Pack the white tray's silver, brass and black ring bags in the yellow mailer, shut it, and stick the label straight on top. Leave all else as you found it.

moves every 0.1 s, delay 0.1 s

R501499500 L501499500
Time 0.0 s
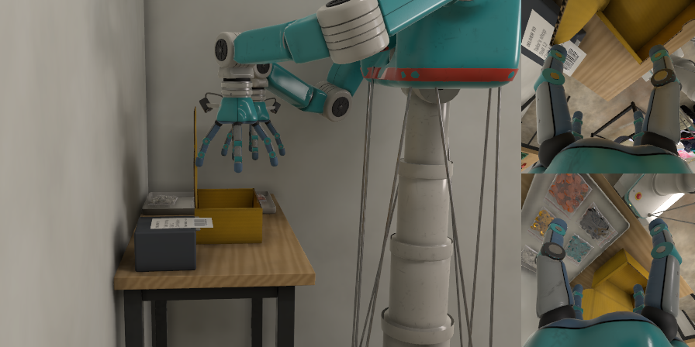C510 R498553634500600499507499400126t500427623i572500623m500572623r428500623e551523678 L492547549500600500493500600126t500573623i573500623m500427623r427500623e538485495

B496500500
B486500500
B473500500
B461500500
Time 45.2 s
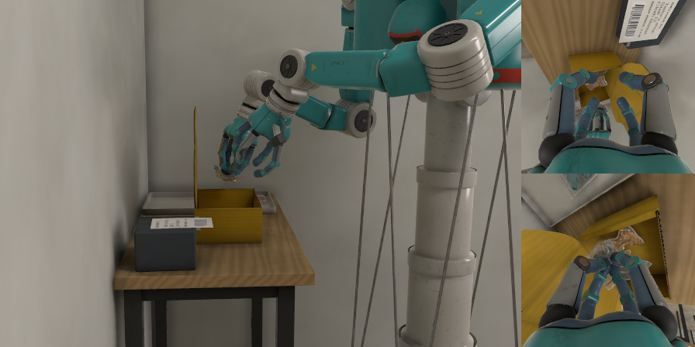C510 R483561605463592490540506409000t500494621i513500626m500506622r498500623e562532649 L497547547455584531442499418044t500529623i528500623m500472623r472500623e575497482

R498515465500490493500
R496523478502492489500e478498482
R494527490504493487500r530500476e477497486
R494527497504494488500e478496490
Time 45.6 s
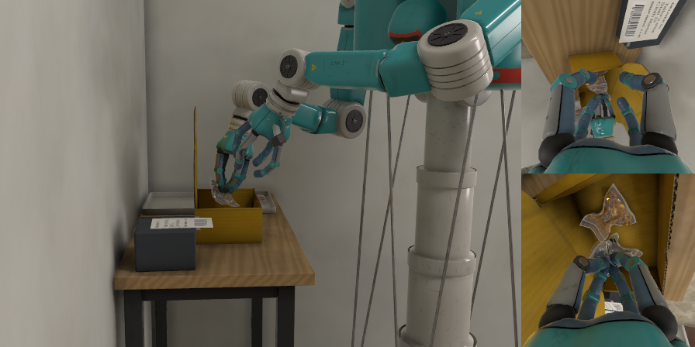C510 R482569591475596486553501415000t500494621i512500626m500507623r497500624e554532641 L497547547455584531442499418044t500529623i528500623m500472623r472500623e575497482

R496523501504496491500
R498519501502498495500
R500517501
R501514501
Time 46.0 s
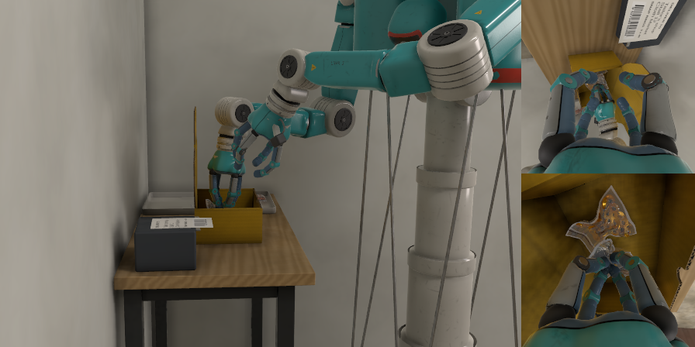C510 R481579591487599490557499418000t500494621i512500626m500507623r498500624e547531638 L497547547455584531442499418044t500529623i528500623m500472623r472500623e575497482

R501507501
hold
hold
R501499500
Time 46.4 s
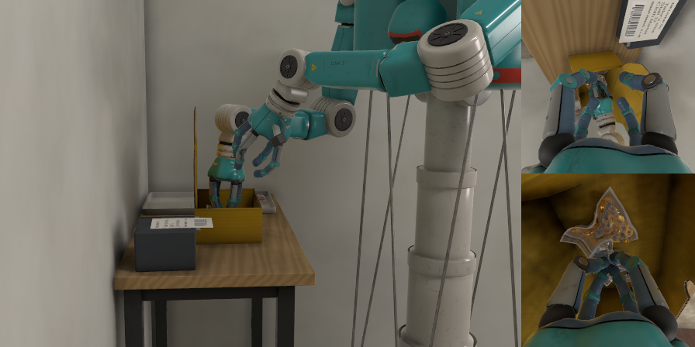C510 R481582591487599490557499418000t500494621i513500626m500507622r498500624e547531638 L497547547455584531442499418044t500529623i528500623m500472623r472500623e575497482

hold
hold
R500499499 L501499499 B500500498
R500499498 B500500496
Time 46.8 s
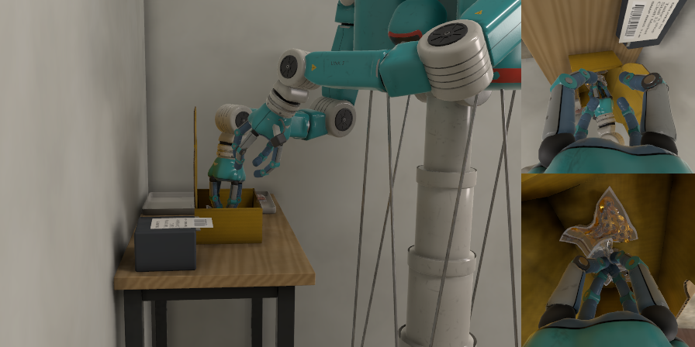C510 R481582591487599490557499418000t500494621i513500626m500507622r498500624e547531638 L497547547455584531442499418044t500529623i528500623m500472623r472500623e575497482

R500499498 L501499498500499500500 B500500493
R501499498500499500500 L502498498 B500500489
R501498497 L503498498500499500500 B500500487
R500498495500499500500 L503498496500499500500 B500499485
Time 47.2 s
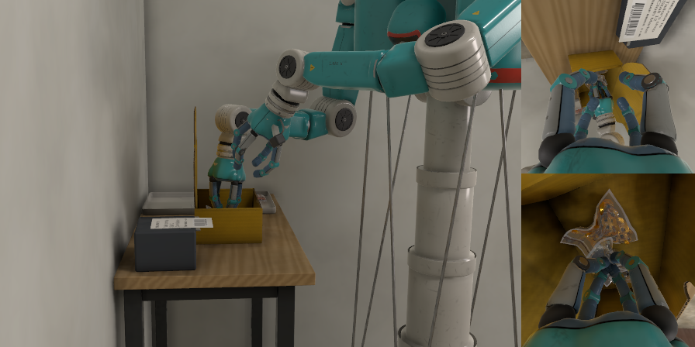C510 R481583592487599490556499417000t500494621i513500626m500507622r498500624e548531638 L497547548455584531442499419044t500529623i528500623m500472623r472500623e574497482

R500499493500498500500 L502499494500498500500 B500499484
R499499491500497500500 L503499492500497500500 B500498482
R499499489500497500500 L504498491500497500500 B500497480
R499499488500497501500 L504498490500497500500 B500497479
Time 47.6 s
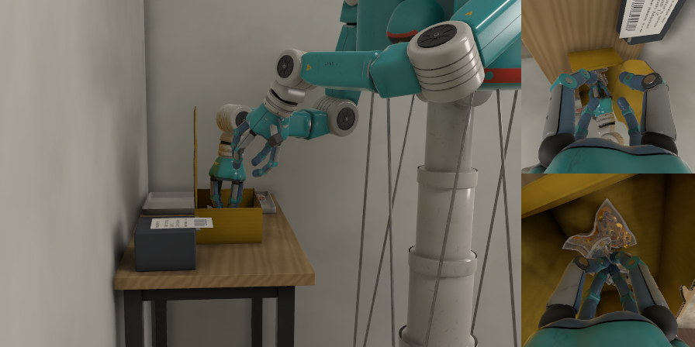C510 R481582593487599490555499416000t500494621i513500626m500507622r498500624e549530638 L496547549456584532440499420044t500529623i528500623m500472623r472500623e571498481

R499499487500496501500 L504499488500497500500 B500496478
R498498485500496500500 L505499487500496500500 B500495477
R498498484500496500500 L505499487500496500500 B500494476
R498499484500496500500 L505499486500496500500 B499493476
